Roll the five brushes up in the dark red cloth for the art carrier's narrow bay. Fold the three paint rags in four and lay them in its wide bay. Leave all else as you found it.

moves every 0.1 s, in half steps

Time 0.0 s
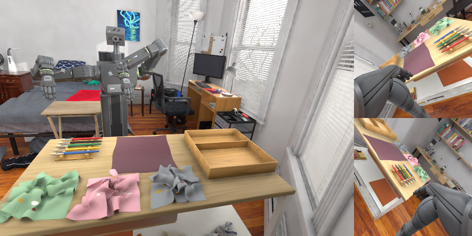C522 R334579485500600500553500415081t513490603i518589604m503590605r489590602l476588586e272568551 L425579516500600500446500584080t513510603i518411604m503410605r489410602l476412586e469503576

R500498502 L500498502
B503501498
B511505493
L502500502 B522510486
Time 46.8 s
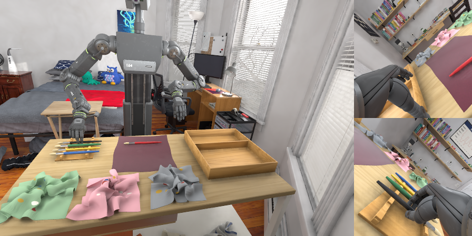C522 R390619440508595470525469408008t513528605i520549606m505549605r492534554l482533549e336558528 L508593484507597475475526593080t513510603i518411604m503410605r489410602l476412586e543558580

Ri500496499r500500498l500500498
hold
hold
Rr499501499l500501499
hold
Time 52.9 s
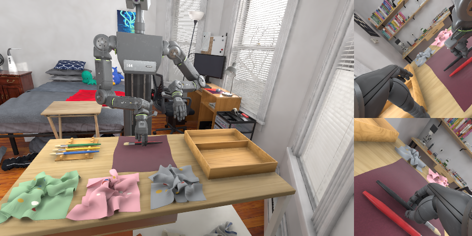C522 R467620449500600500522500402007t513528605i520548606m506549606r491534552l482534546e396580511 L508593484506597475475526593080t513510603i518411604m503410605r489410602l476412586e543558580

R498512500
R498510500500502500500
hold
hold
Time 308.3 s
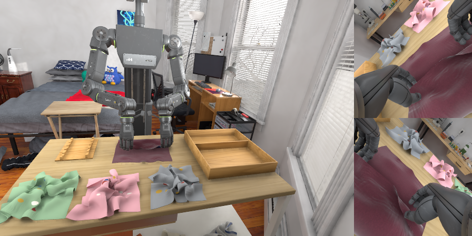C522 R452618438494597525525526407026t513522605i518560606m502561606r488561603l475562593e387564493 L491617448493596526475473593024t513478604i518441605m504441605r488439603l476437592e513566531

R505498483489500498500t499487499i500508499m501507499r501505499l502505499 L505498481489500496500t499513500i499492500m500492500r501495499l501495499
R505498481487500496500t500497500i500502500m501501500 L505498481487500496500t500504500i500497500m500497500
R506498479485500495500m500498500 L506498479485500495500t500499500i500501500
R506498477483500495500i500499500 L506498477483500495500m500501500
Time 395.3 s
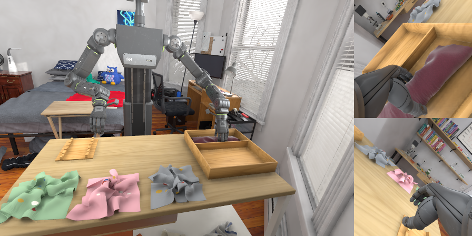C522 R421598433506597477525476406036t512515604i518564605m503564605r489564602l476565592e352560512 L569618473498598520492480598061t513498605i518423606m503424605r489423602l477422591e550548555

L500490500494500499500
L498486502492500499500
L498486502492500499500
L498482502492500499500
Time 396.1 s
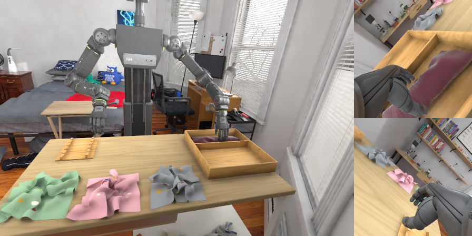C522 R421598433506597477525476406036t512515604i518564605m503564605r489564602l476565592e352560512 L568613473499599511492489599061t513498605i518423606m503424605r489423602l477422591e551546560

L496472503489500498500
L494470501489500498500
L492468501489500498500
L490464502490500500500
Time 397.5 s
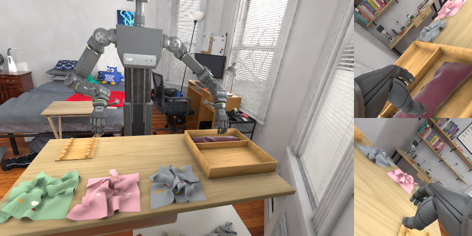C522 R422598433506597477525476406037t512514604i518564605m503564606r489564602l476566592e353561512 L566602472500600500491500600053t513494605i518428606m503428606r489428602l477428592e552543567

R541504482504494501500 L462494472496496501500t500492500i500503500m500505500r500505500l500504500
R557504477504492501500 L450492462496496499500t500498500i500504500m500503500r500503500l500502500
R566504473504490501500 L443492456494494499500t500498500
R574504472504490501500 L440492450494494499500t500495499i500505499m500503499
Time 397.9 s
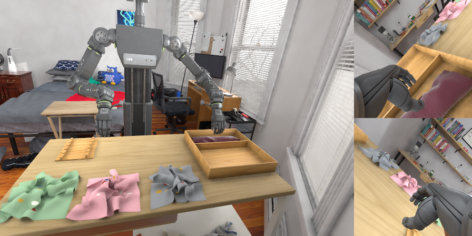C522 R430599429506598480529479407038t512514604i518565605m503565606r489565602l476566592e360563506 L559602466500600498489502599040t513488605i518435606m503435606r489435602l477433592e549547564

R576506470506490501500 L437492447494494499500t500499500i500501500m500500499
R574506470507492503500 L437494447496494499500
R569506469504492501500 L439494446496494499500t500501500i500499500m500499500
R566506469504494501500 L441496446498494500500
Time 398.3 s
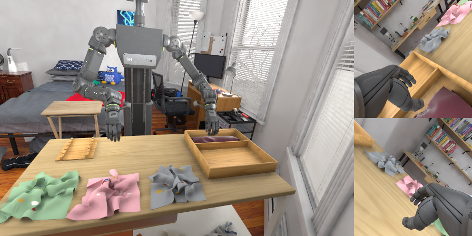C522 R442600424506598484534482408038t512514604i518565605m503565606r489565602l476566592e371564499 L549601457501600495485505599038t513486605i518436606m503435605r489435602l477433592e544553557

R564506470504494501500 L445498443498494500500
R566506469504494501500 L444500437498494500500
R567506467504494501500 L443502433498494498500
R569508465 L440504428498494498500
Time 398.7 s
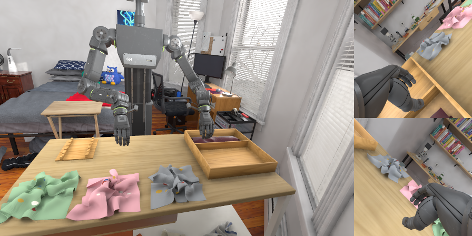C522 R453602419506599486537485408038t512514604i518565605m503565606r489565602l476566592e382563492 L540601447501600495482505598037t513486605i518436605m503435605r489435602l477433592e537558548

R569508465502496502500 L439506426498494498500
R569508465502496502500 L439506426498494500500
R567508467502496502500 L441506425498494500500
R563508468502496502500 L444506429498494500500
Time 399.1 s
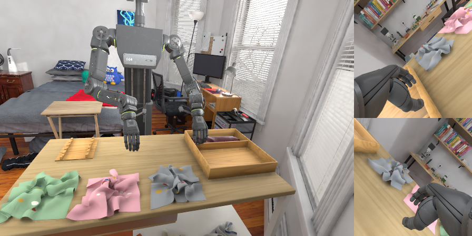C522 R465604413505599488540487409038t512514604i518565605m503565606r489565602l476566592e394560487 L531603435501600494478506597037t513486605i518436605m503435605r489435602l477433592e529561535

R558508471502496502500 L447506435498494498500
R550506474502496500500 L455506443
R541504480502498500500 L461504452498496498500
R530502484502498500500 L471502465
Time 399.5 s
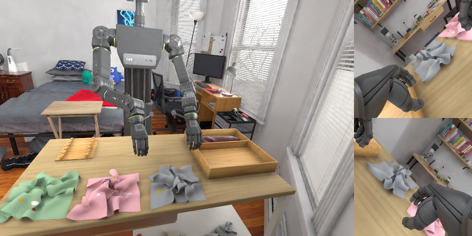C522 R474605408504599490542489410038t512514604i518565605m503565606r489565602l476566592e405556482 L523604424502600494476507597037t513486605i518436605m503435605r489435602l477433592e521561525

R521500490 L479502475500498500500
L487500486500498500500
R504500499
L498498500
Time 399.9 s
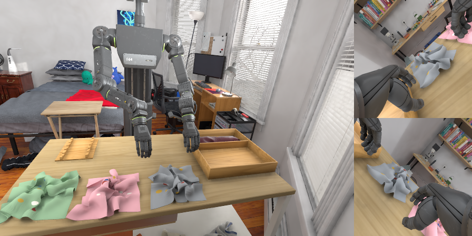C522 R477605406504599491542490410038t512514604i518565605m503565606r489565602l476566592e408554481 L521604421502600494474507596037t513486605i518436605m503435605r489435602l477433592e519560522

hold
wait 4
R496496503
hold
hold
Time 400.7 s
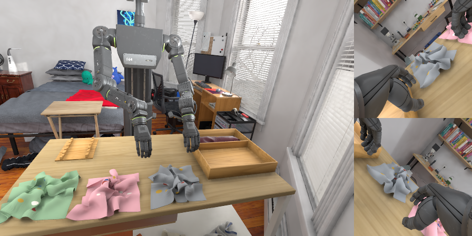C522 R477605406504599491542490410038t512514604i518565605m503565606r489565602l476566592e408554481 L521604421502600493474507596037t513486605i518436605m503435605r489435602l477433592e519560522

hold
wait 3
Re497506493 L498496502e502508498
Re494512491 Le504514497
Re492520491 Le506522497
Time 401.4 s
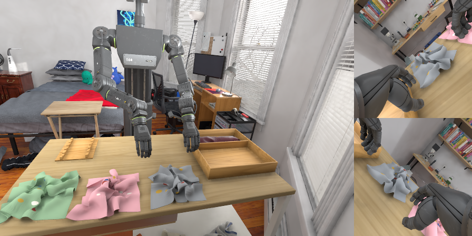C522 R476605406504599491542490410038t512514604i518565605m503565606r489565602l476566592e407555480 L521604421502600493474507596037t513486605i518436605m503435605r489435602l477433592e519561522

R498496500e495522493 Le506522497
Re495526493 Le505526495
Re495530493 Le507530495
Re495534493 Le507534495
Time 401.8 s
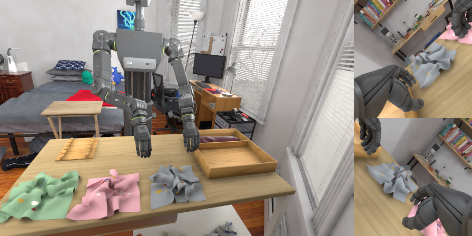C522 R476605406504599491542490410038t512514604i518565605m503565606r489565602l476566592e406559479 L521604421502600493474507596037t513486605i518436605m503435605r489435602l477433592e520565522

Re497538493 Le509536492
Re496540491 Le508538490
Re496542489 Le508542490
R498496502e498544488 Le508544488
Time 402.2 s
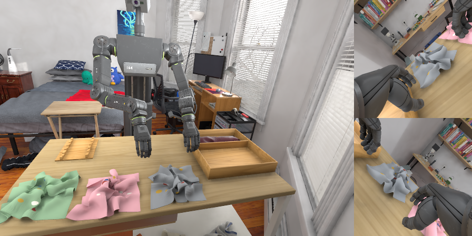C522 R476605406504599491542490410038t512514604i518565605m503565606r489565602l476566592e405566478 L521604421502600493474507596037t513486605i518436605m503435605r489435602l477433592e521572521

Re498544488 Le508544488
Re500542488 Le508544486
Re499542486 Le507542484
Re501542486 Le507542484
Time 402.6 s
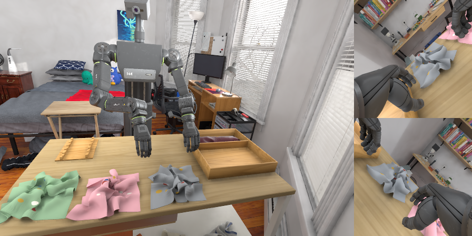C522 R476605406504599491542490410038t512514604i518565605m503565606r489565602l476566592e404574476 L521604421502600493474507596037t513486605i518436605m503435605r489435602l477433592e523579519

Re501542486 Le507542482
Re503540485 Le507542482
Re503540485 Le507540480
Re505538485 L498498500e517534483
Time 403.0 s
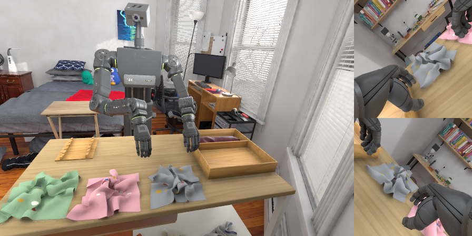C522 R476605406504599491542490410038t512514604i518565605m503565606r489565602l476566592e404581474 L521604421502600493474507596037t513486605i518436605m503435605r489435602l477433592e524586517

Re505538485 L498496500e541518482
Re507536484 Le568498483
R498500502e507536484 Le579486485
Re507536484 L500500502e575482486
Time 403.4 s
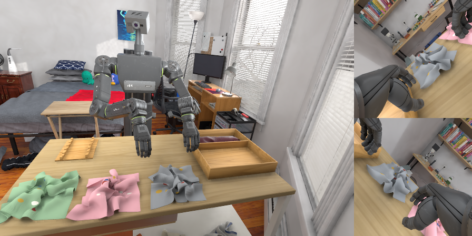C522 R476605406504599491542490410038t512514604i518565605m503565606r489565602l476566592e405587472 L521604420502600493474507596037t513486605i518436605m503435605r489435602l477433592e533588515

Re507534484 Le563486486
R500498502e495522471 Le550490487
Re480504459 L498498502e540492486
R498500500e471490455 L498498502e531494490
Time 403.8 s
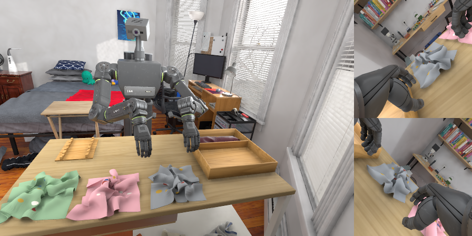C522 R477605406504599491542490410038t512514604i518565605m503565606r489565602l476566592e404591468 L521604421502600493474507596037t513486605i518436605m503435605r489435602l477433592e542586512

R496500501e472484460 Le525494491
Re478486470 Le519494492
L498500502
Re491492483 Le509496496
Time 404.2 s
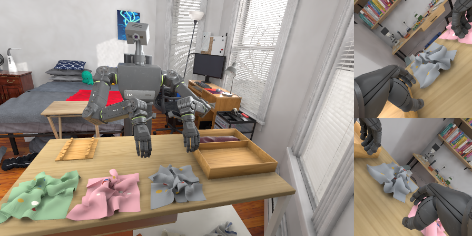C522 R476605406504599490542490410038t512514604i518565605m503565606r489565602l476566592e400589462 L521604421502600493474507596037t513486605i518436605m503435605r489435602l477433592e546585511

R498500502
hold
hold
hold
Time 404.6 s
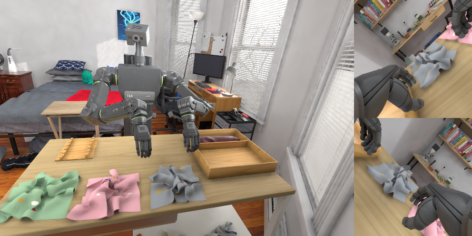C522 R476605406504599491542490410038t512514604i518565605m503565606r489565602l476566592e399589461 L521604421502600494474507596037t513486605i518436605m503435605r489435602l477433592e547585511

R501502496500498500500t500501500i500499500m500498500r500499500l501499500e501492494 L500502498t500499500i500501500r500501500
R506504491502496500500t500504500i500498500r500497500l500497500e502482489 L501504492500498500500t500498500r500503500l500504500e501490492
R512506479502492502500t501514498i500493499m500496499l500497500e507470484 L501508482500496502500t500489498i500505499m500502500r500503500e499482486
R519508470504490501500t500502500i500499500m500499500l500498500e515460483 L503512475502494502500t500498500i500502500l500501500e498472480
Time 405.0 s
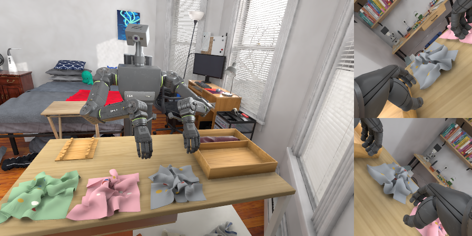C522 R478606404504600492544491411027t513522604i518560605m503562605r489562602l477564592e399587460 L521605419502600494473506596030t513480604i518439605m503436605r489438602l477436592e547583510

R524512463505486503500t501511498i500493499m500495499e523454481 L504518469502492502500t500495499i500503500m500501500l500501500e493472473
R527514458507484503500t500495501i500501500m500499500e532450484 L506520464504490501500t501486497i499508499m500504500e488470470
R528516456507482503500e538450487 L507524462504490499500t500499500i500501500m500500501e484474468
R526516456505482503500m500502500e548456493 L507522462502490500500t499506501i500498500m500501500e480480469
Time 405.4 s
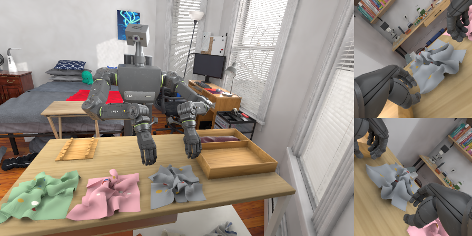C522 R483609397502600496553496415028t513519604i518560605m503560605r489562602l477563592e404579457 L522609413501600497468504595021t513474603i517443605m503438605r489438602l477437592e546579506

R523516461504484501500 L506524468502492500500t499510502
R519518470502486502500 L503522475502492502500m500501500
R514520479502488502500 L501524482
R510524486500490502500 L499524486500494502500
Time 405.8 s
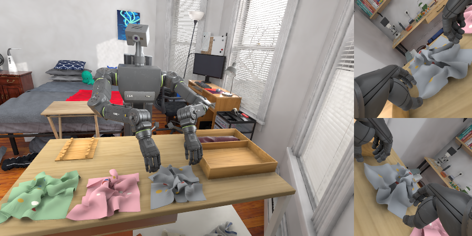C522 R486612392501600499559498419031t513518605i518561605m503561605r489562602l477563592e411574457 L523613408501600498464502593030t512482605i518439605m503439605r489438602l477437592e542578502

R506528489500492502500 L500528490500496500500
R506530491500492500500 L499530492502496500500
R505532493502494500500 L499528494502496500500
R503530495500494500500 L499524496
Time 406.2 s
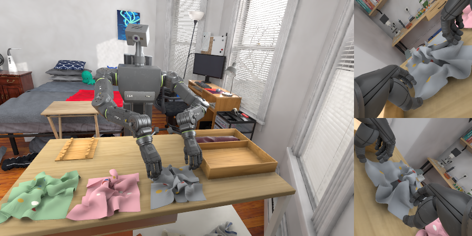C522 R487617390501600499563499422031t513518605i518561605m503561605r489562602l477563592e415574458 L523618407500600499462501593030t512482605i518439605m503439605r489438602l477437592e540579501

R502524498500496500500 L500520498
R500516500500496500500 L500514498500498500500
R498510500
L498502500
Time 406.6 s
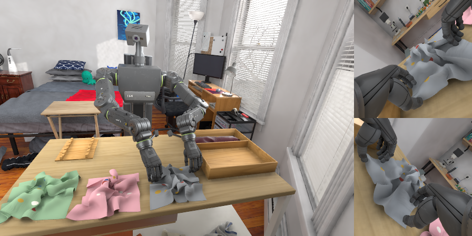C522 R488620389501600500564499423031t513518605i518561605m503561605r489562602l477563592e418574459 L524620406500600499461501592030t512482605i518439605m503439605r489438602l477437592e539580500

hold
hold
hold
hold
hold
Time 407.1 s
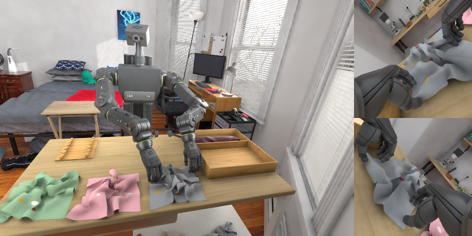C522 R488621389501600500564499423031t513518605i518561605m503561605r489562602l477563592e418574460 L523620406500600499461501592030t512482605i518439605m503439605r489438602l477437592e539580500

R497496505
hold
hold
hold
R497500505 L498500502
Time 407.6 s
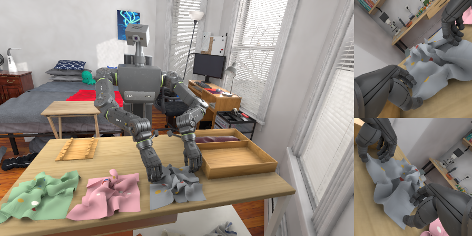C522 R488620390501600500564499423031t513518605i518561605m503561605r489562602l477563592e418574459 L523620406500600499461501592030t512482605i518439605m503439605r489438602l477437592e539580500

R499504504 L500502500
R499508506 L500504500
R501510508 L500506500
R501512508 L498504500
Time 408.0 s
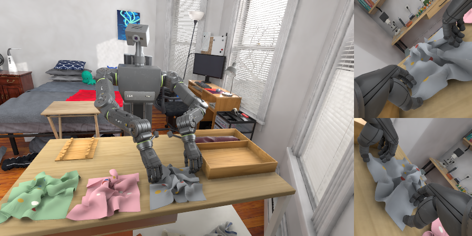C522 R488622390501600500564499423031t513518605i518561605m503561605r489562602l477563592e418575460 L524621406500600499461501592030t512482605i518439605m503439605r489438602l477437592e539581500

R501510508 L498502500
Rm500500501
Ri500500501 L500502500
R499506504
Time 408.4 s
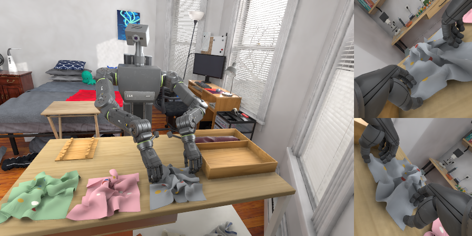C522 R488622390501600499564498423030t512518605i517561605m503560605r489562602l477563592e418575460 L523622406500600499461501592030t512482605i518439605m503439605r489438602l477437592e538581500

R499504504 L500504500
Ri501500500m501501501
hold
Lm500499500
Rm500502501 Li500499501
Ri501501501
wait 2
Rt500505500i500494500m500495500r500495500l500495500 Lt500495500i500505500m500504500r500505500l500504500
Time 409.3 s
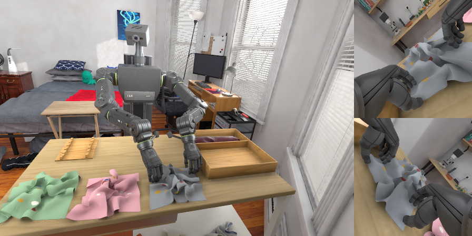C522 R488622391501600499564498423030t513518605i518561606m504561605r489562602l477563592e418575460 L523622406500600499461501592030t512482605i518440606m503439605r489438602l477437592e538581500

Ri500493500 Li500506500
R498504502t500505500i500493499m500495500r500495500l500495500 L498504502t500495500i500506500m500504500r500505500l500504500
Rt500505500i500495499m500495500r500495500l500495500 L498506502t500495500i500505500m500504500r500505500l500505500
Rt500507498i499494498m500499499r500493500l500493500 L498504502m500504500l500505500
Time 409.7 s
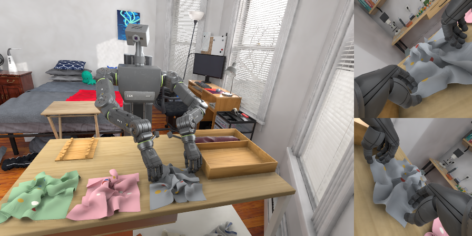C522 R489622390501600499564499423018t513524605i518554605m504554605r489555602l477556592e418575460 L524622406500600499461501592018t512476605i518445606m503444605r489445602l477443592e538581500

Rt502522492i499487496m500495498r500493500l500494500 Lt501492498i500506498m500502499r500506500l500507500
Rt504532484i499481493m500492497l500495500 Lt502478492i499515495m500506498r500506500l500506500
Rt503525487 Lt503472487i499518493m500508497r500505500l500505500
R497502505t502516492i499488496r500498500l500498500 Lt502481491i500512496m500505498
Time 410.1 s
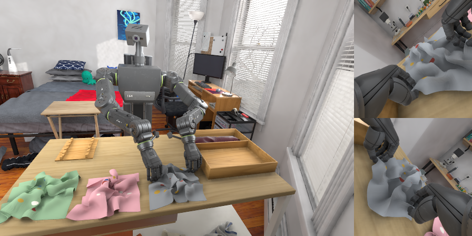C522 R488622390501600499564499423000t514538600i518548604m503550603r489549602l476550592e418575460 L524622406500600499461501592001t513464601i517452604m503450603r489451602l477450592e538581500

Rt501510496i499490497m500497500r500498500l500498500 Lt501489496i500508498m500502500r500502500l500502500
R498504502t501506498i500492498m500498500r500497500l500498500 L498502502t501494498i500506499r500502500
Rt500502500i500494499r500497500l501497500 Lt500497499i500505499m500501500r500502500l500502500
Rt500500501i500495499m500499500r500497500 Lt500499500i500504499m500501500r500502500l500502500
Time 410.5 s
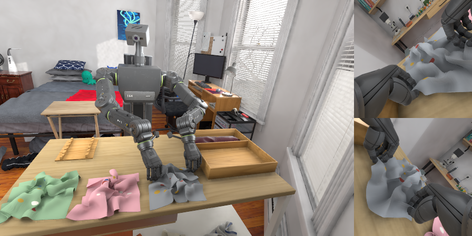C522 R489622390501600499564499423000t514536601i517547605m503549604r489546602l477547592e419575460 L524622406500600499461501592001t513465602i518453604m503449604r489454602l477452592e538581500

Rt500498501i500497499 Lt500501501i500503500r500502500l500502500
R496506503t500497502i500498500m500500501l500499500 L498504500t500502501i500502500m500500501
Rt500497502 Lt500502501i500501500
R496504503t499497501i500499500m500501501 Lr500501500l500501500
Rm500500501r500499500l500499500 Lt500501500
Rl500498500 Lt500501500
L498502502i500499500
Rt500499501r500499500 Lt500501501
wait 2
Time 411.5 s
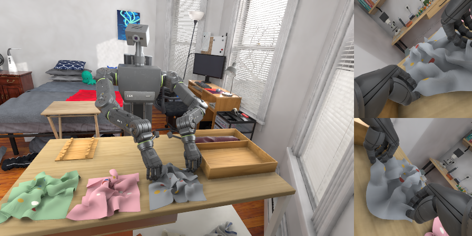C522 R489622390501600499564499423004t512530604i517546605m503548604r489543602l477544592e419575460 L524622406500600499461501592005t513469604i518453604m503450605r489456602l477454592e538581500

Lt500501500i500500501
Lr500501500l500501500
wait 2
Rt501505498i500497499m500499500 Lt500494499i500503499m500502500
Rt502518493i499490497m500496499 Lt502481493i499509496m500505498
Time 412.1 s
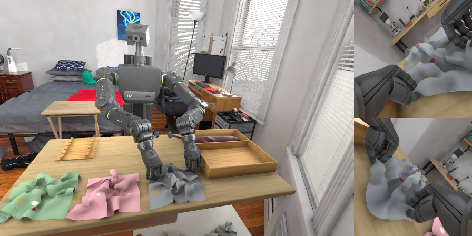C522 R489622390501600499564499423002t513532604i517545604m503548604r489543602l477544592e419575460 L524622406500600499461501592003t513468604i518454605m503450605r489457602l477455592e538581500

Rt504530484i499483493m500492497 Lt504469483i499517492m501509496
Rt506535477i499480489m501490495 Lt506465477i499520489m501511495r500501500l500501500
Rt506536477i499479489r500499500l500499500
R496502503r500498500 L498500500i499521489
Rm500489496e502492498 Lt506466478
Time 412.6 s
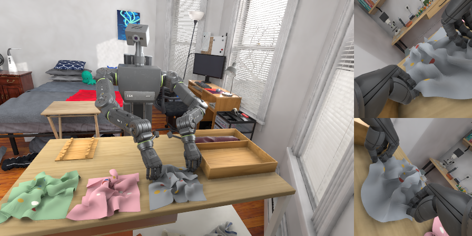C522 R488622391501600499564499423000t513534603i517544605m504547604r489542602l477543592e419575460 L524622406500600499461501592000t513465603i517454605m504452604r489458602l477456592e538581500

Rt506536476i498478488m500489495l500498500 Li499522489m500511496r500501500l500501500
Rm500488495r500499500 Lt505466477m500511495
Ll500501500
Lt506465477i498523488m500511495r500501500l500501500
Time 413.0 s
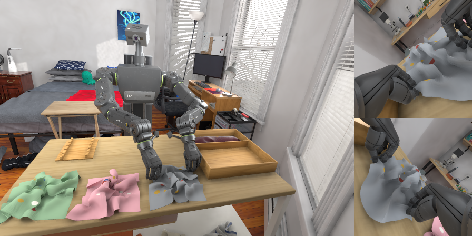C522 R488622390501600499564499423000t514534604i518544605m505547605r489540602l477541592e418574460 L523622405500600499461501592000t513465603i517454605m504453604r489459602l477457592e538581500

hold
hold
hold
R497500505 L498498502r500501500l500501500
R495496507500502500500 L499494504500502500500
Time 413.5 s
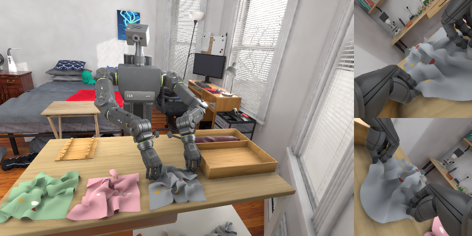C522 R488622391501600499564499423000t514534604i518544605m505547605r489540602l477541592e418574459 L523622406500600499461501592000t513465603i518455605m503453605r489460603l477458592e538581500

R493488507500504500500 L499486504500504500500
R490482510500506500500 L499478504
R490474512500508500500 L497472507498504498500
R488470512500508500500 L497470507498504498500
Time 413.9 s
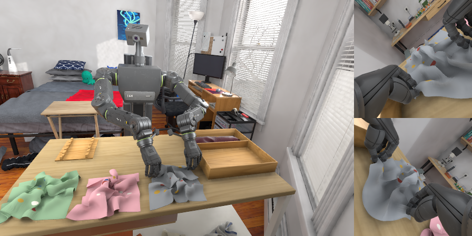C522 R487619392501600499562499421000t514534604i518544605m505547605r489540602l477541592e415575459 L523619406501600499463501593000t513465603i518454605m503453605r489460602l477458592e539580501

R486468513498510498500 L497468507498506498500
R486466513498510498500 L497466507496506499500
R482464513495510497500 L496462509
R483462515495510497500 L496460511494504499500
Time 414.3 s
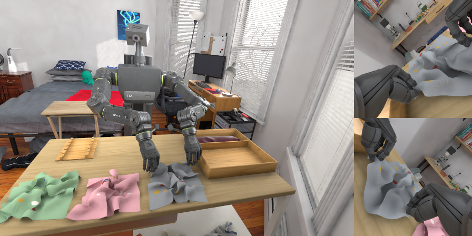C522 R485613393502600497557497418000t514534604i518544605m506547605r489540602l477541592e410575457 L523613407501600497466503594000t513465603i518455605m503453605r489460602l477458592e541579502

R479458516493512495500 L494456513491504498500
R477456517491514494500e459496489 L495454515489504496500
R475452519491514494500 L495452515489504496500
R473450519489514494500 L495452517489504496500
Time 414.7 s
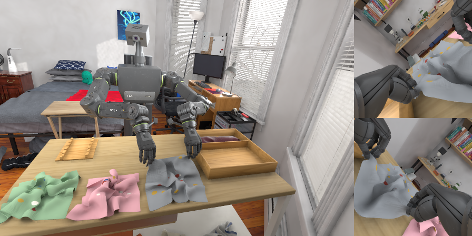C522 R482606396504600492551491414000t514534604i518544605m506547605r489540602l477541592e403575456 L523606409503600491468510594000t513465603i518455605m503453605r489460602l477458592e544577504

R473450521489514494500 L493450518487504496500
R473448521489514494500 L493448520487504496500
R476448523489512494500 L491448520487504496500e521484516
R476448523489512494500 L492448522487502496500e523476514
